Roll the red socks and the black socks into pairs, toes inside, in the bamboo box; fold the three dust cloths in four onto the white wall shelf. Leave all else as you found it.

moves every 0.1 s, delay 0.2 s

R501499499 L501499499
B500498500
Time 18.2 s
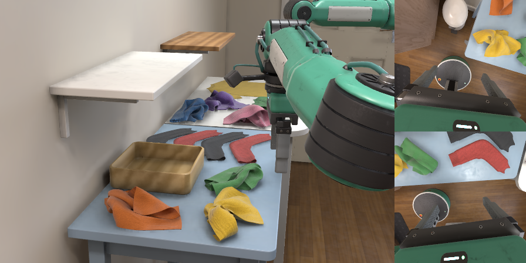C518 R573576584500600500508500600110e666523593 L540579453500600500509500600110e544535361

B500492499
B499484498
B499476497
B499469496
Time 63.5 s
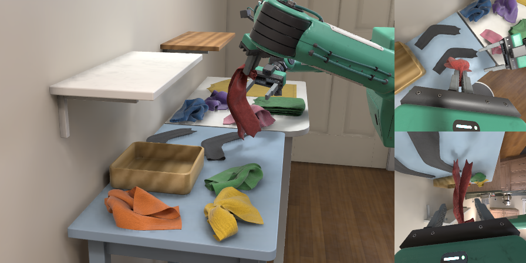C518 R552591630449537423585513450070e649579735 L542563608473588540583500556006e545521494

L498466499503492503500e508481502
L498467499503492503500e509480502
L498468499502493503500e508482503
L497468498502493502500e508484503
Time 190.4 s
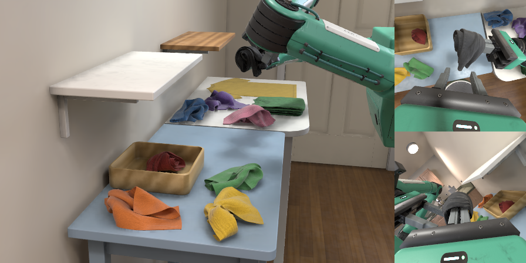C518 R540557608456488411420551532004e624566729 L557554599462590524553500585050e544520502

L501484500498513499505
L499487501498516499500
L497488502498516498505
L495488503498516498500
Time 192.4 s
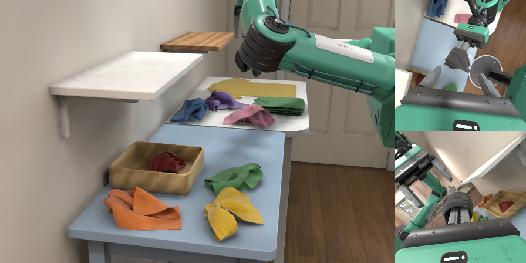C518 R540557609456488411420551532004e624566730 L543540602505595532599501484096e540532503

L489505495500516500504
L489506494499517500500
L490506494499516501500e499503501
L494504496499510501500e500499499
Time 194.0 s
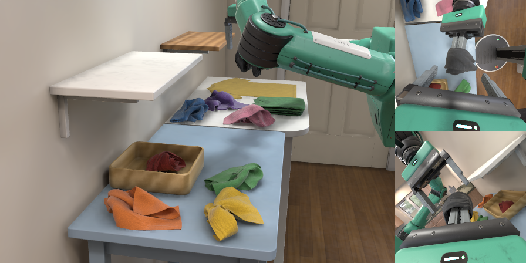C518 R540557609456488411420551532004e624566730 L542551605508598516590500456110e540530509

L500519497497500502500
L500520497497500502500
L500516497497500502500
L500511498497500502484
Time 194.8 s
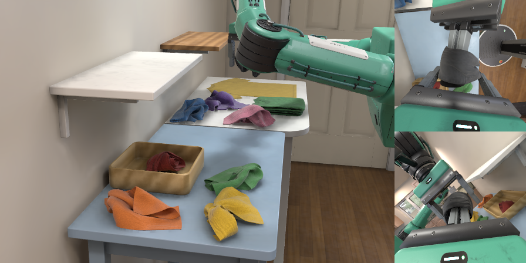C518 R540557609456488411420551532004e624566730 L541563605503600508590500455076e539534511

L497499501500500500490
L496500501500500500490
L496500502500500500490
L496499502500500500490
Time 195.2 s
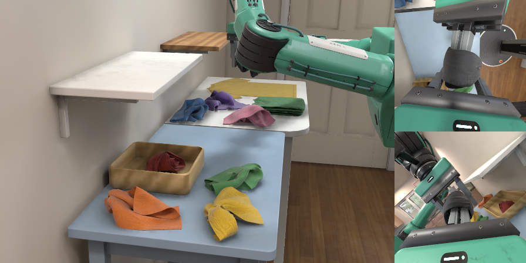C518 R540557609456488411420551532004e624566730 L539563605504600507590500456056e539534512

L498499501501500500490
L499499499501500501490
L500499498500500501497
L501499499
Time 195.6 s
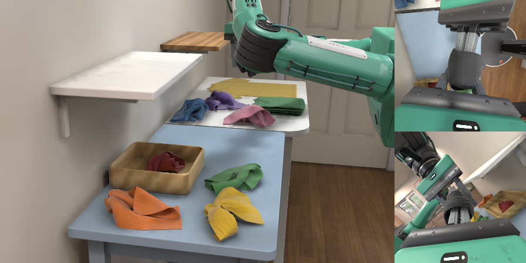C518 R540557609456488411421551532004e624566730 L538563606503600508590501455044e539534513

hold
hold
hold
L501499498500500500495
hold
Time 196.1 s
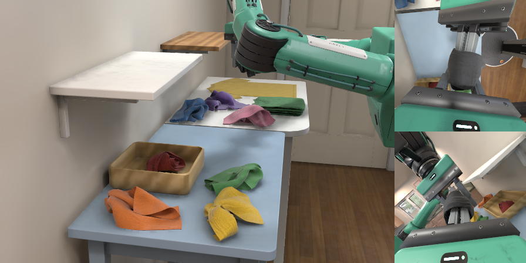C518 R540557609456488411421551532004e624566730 L538563606503600508590501455044e539534513

L501499499500500500495
hold
L500499499501500500495
hold
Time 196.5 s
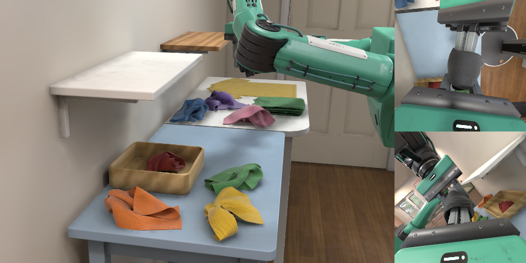C518 R540557609456488411421551533004e624566730 L538563606503600507589500455035e539534513

L501499499500500500495
Le501496500
L501499500500499500495
hold
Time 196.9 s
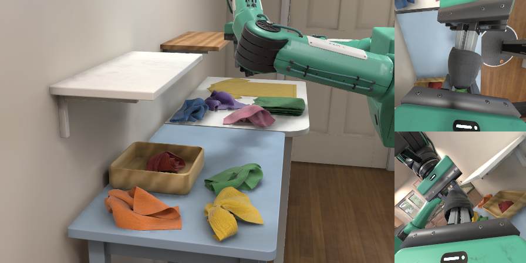C518 R540557609456488411421551533004e624566730 L538563606503600508589500455027e539534513

L501499500501500500495
hold
L501499500500500500495
hold
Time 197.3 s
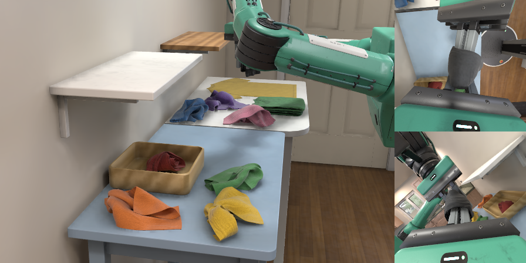C518 R540557609456488411421551533004e624566730 L538563606504600508590500455020e539533512

L501499501500500500495
hold
L501499500501500501495
hold
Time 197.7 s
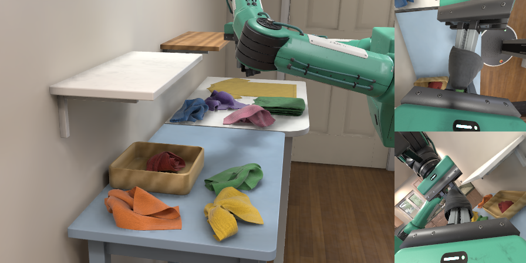C518 R540557609456488411421551533004e624566730 L538563606504600507589500455016e539533513

hold
hold
L501499501500500500495
hold
hold
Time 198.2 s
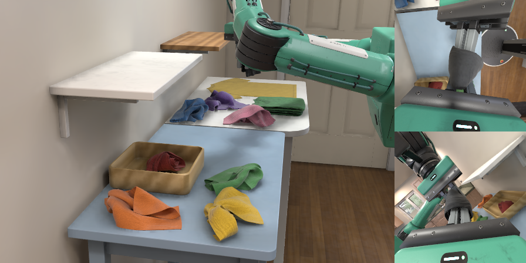C518 R540557609456488411420551533004e624566730 L538563606503600507589500455014e539533512

hold
L502499500501499500500
hold
hold
L501499501
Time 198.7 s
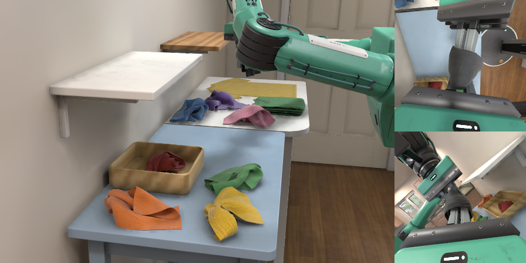C518 R540557609456488411421551533004e624566730 L538563606504600507590500456014e539533512

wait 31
R502499497500499499510
R502499498500499499509
R503499499 L501499500501500501505
R503500500500500500500 L501499500500500500505
R503500501 L501498500500500500505
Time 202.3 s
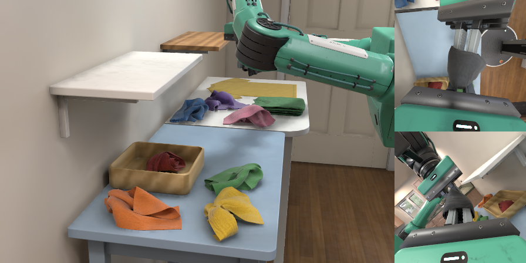C518 R541557610456488411421552532011e625565730 L538563606503600508590501456010e539533512

R502500502 L501499499500500500505
R503500502
R503499502
R504499503 L500499499500500500505
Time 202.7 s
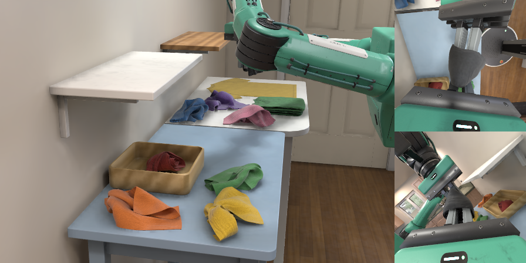C518 R541557611456488411421552532011e626565730 L538563606503600508590500455008e539533513

R504500504
R504500505 L501499498
R504499505
L500499497500500500505
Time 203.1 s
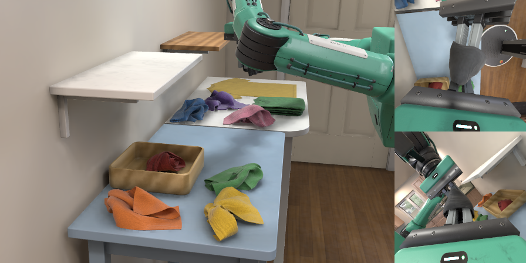C518 R542557612456488411421552532011e628565731 L538563607503600508589500455008e539533513

hold
L500499498500500500505
hold
hold
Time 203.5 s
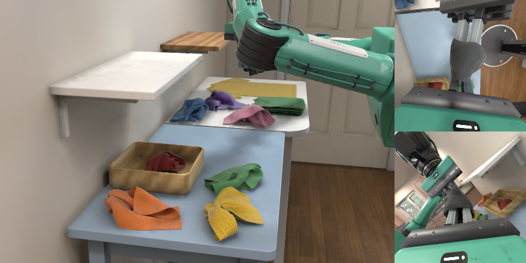C518 R543557613456488411421552532011e629564732 L538563607504600508589500455006e539533513

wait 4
L501500495500499500521
R501499500500500500504 L502499494500499500540
L503499495500500500540
R501499499 L504499497500501500523
L504500499
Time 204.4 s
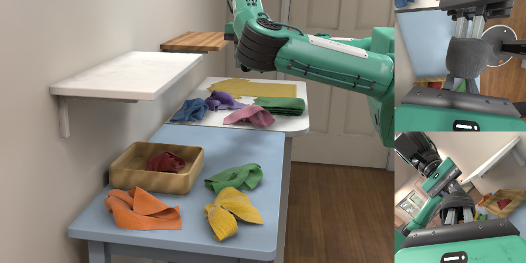C518 R543557613456488411421552532015e629564732 L539563605504600508590500456046e539533512

L505500501
L505500504
L505500507500500501505
L505500509
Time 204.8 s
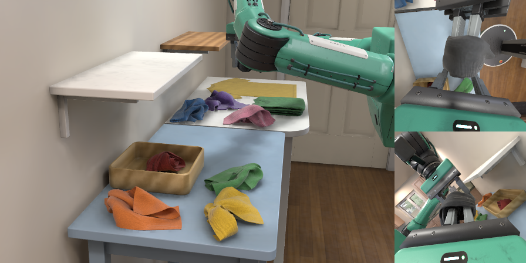C518 R543557614456488411421552532015e629564732 L540563606504600508589500455059e539533513

L506500510
L504500506
hold
hold
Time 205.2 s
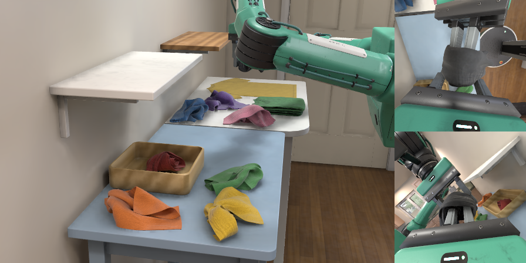C518 R543557614456488411421552532015e629564732 L542563610503600507589501455064e539533517

hold
hold
hold
hold
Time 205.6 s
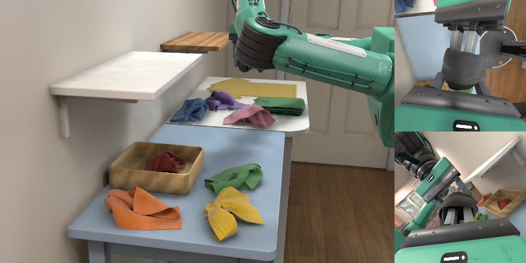C518 R543557613456488411421552532015e629564732 L542563610503600508589501455064e539533517

hold
hold
R501499499500500501494
hold
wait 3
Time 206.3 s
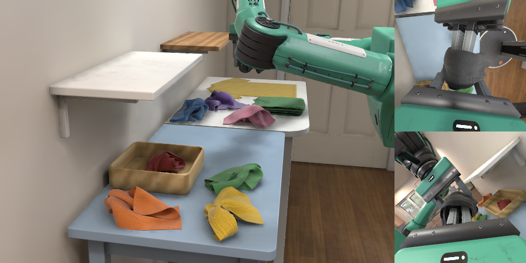C518 R543557614456488411420551532008e629565732 L542563610503600508589501455064e539533517

hold
hold
hold
L499499500500500500490
L498499500500500500490
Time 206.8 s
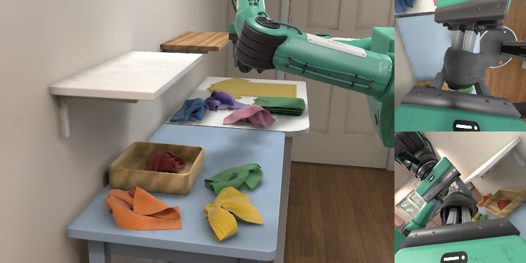C518 R543557614456488411420551532008e629565732 L542563610503600508589501455062e539533517

L497500501500500500490
L497500500
L499499500
hold
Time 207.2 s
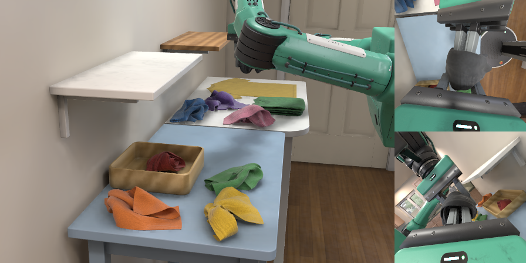C518 R543557614456488411420551532008e629565732 L541564611503600507589500455043e539533517

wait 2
L500499498501500500493
hold
L501499499500500500493
R501499498 L501499499500500500493
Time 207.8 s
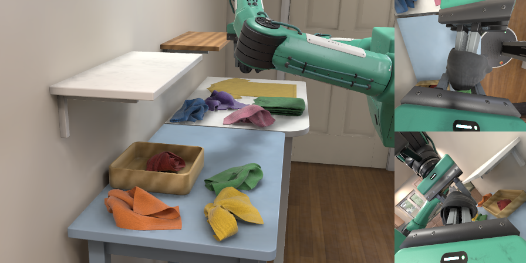C518 R543557614456488411420551532008e629565732 L540563611503600508589501455037e539533517

L501499499500500500493
L501499499500499500493
L501500499500499500493
L501499500500500500493
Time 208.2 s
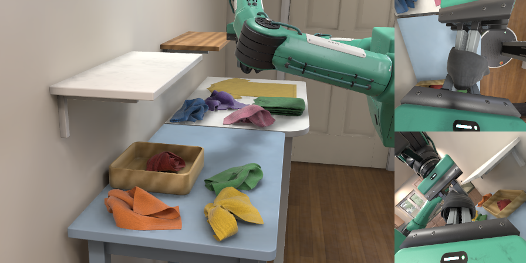C518 R543557614456488411420551532008e629565732 L540563611503600508590500456023e539533517

L501499500500500500493
L501499500500500500493
hold
L501499499501500500496
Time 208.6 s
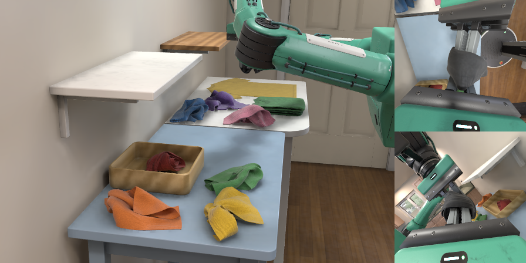C518 R543557614456488411420551532007e629565732 L540563611503600507590500455011e539533517

hold
L501499500500500500497
hold
L501499500500500500497
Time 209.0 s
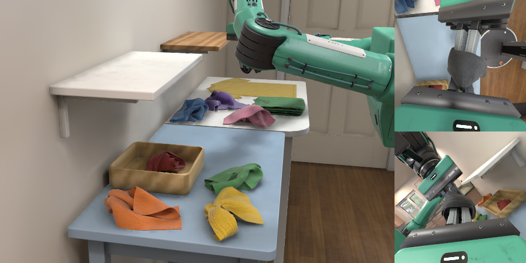C518 R543557614456488411420551532008e629565732 L540563611503600508589500455008e539533517

hold
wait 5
R502499498
R503500500
R503500501
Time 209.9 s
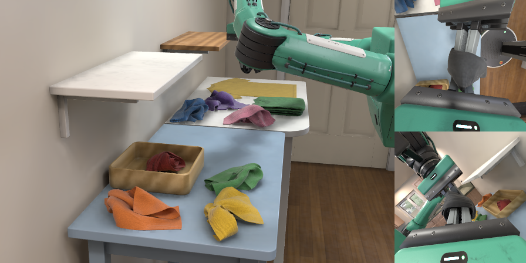C518 R543557614456488411420551532008e630565732 L540563611503600507589500455008e539533517

R503500502
R503499502
R503499503
R503500503
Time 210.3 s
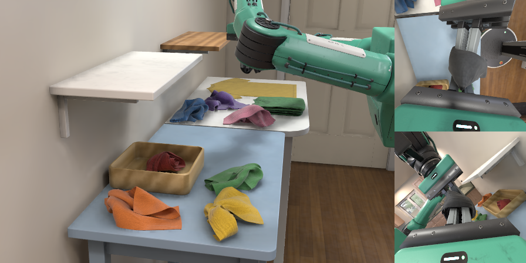C518 R544557615456488411420551532008e631564733 L540563611503600508589500455007e539533517

R503500503
R502500502
R502499502
hold
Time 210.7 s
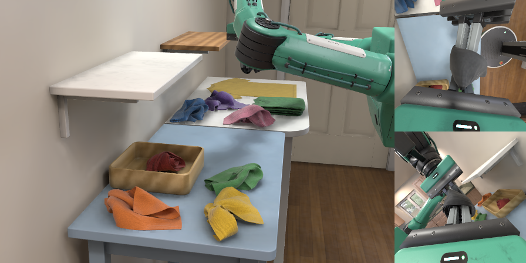C518 R544558617456488411420551532008e633564733 L540563611503600508589500455007e539533517

hold
hold
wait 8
R502500500 L501499498
R503500502 L500499497
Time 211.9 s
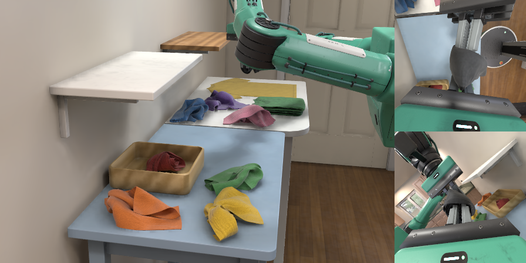C518 R545558617456488411420551532008e634564733 L540563611503600508589500455007e539533517

R503500502 L500498496
R502499502 L499498496
R502499502 L499498495
R502499502 L499499494
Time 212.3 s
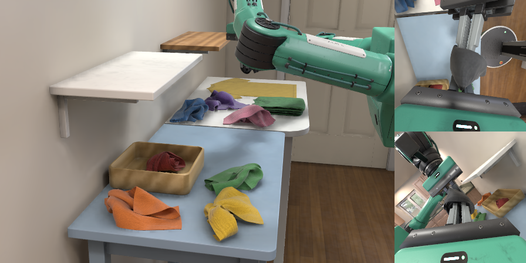C518 R545558619456488411420551532008e635563734 L540563610503600508589500455007e539533517

R503500502 L499499494
R503500502 L498499494
R503500502 L498499493
R502499502 L498499491
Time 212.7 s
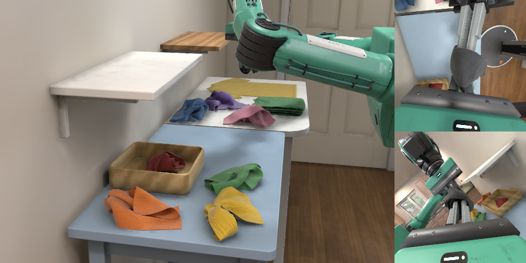C518 R546558620456488411420551532008e637563734 L539563608503600508589500455007e539534515

R502499502 L497499490
R503499502 L496500489
R503500502 L495500488
R502500501 L495499488
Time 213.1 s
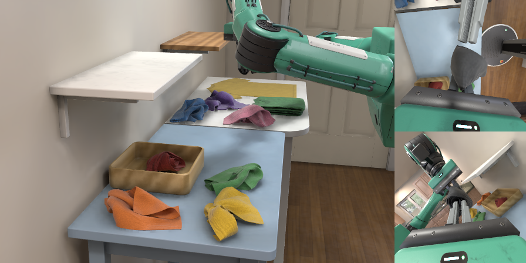C518 R547558622456488411420551532008e638563735 L537563605503600508589500455007e539535511

L497499491e501498492
R501499499 Le501497496
hold
hold
